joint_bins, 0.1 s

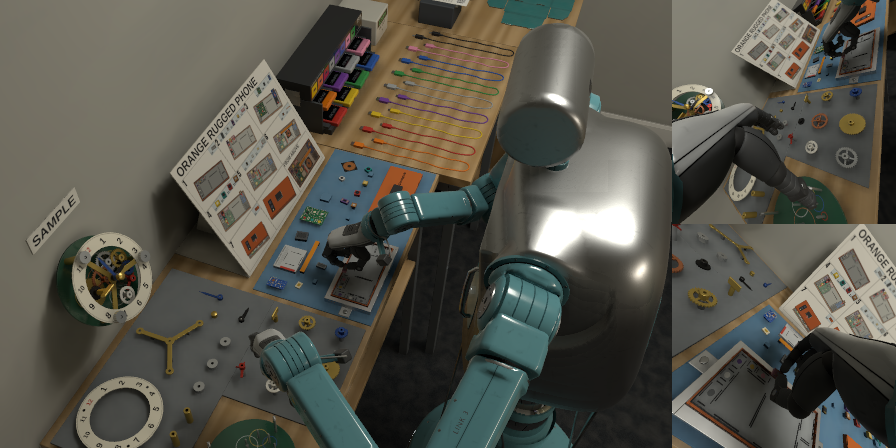R joints 22 10 -47 115 -9 -92 47, 427 -55 31, 0 0 -100, 100 -1 0, 0, tips 17 34 106, 19 55 108, 6 44 65. L joints 22 73 -20 123 76 -59 -3, 422 302 149, 0 0 -100, -77 64 0, 96, tips 15 12 123, 21 -106 124, 4 -106 125. Torso joints 317. Base. Camera 88 891 1253, 24 -64 -73, -94 -34 -1

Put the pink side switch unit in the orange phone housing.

127 127 127 127 126 128 130 0 128 128 128 128 128 128 128 128 128 128 128 128 128 128 128 128 255 128 128 128 128 128 128 128 128 128 128 128 128 128
